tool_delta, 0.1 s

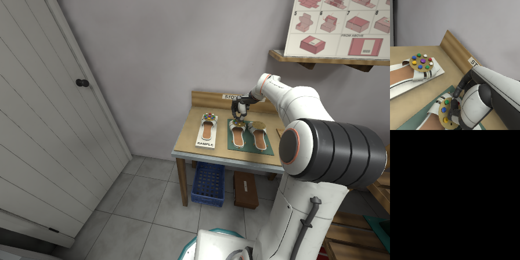R 256 463 668, 0 100 0, -21 0 98, 0, tips 24 51 155, 26 77 157, 9 63 92, -15 60 82, -31 58 74. Base. Camera 1364, 0 64 77, 100 0 0

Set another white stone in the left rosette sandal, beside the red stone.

R501500503t501504499i501497498m500500500r500500500l501500500
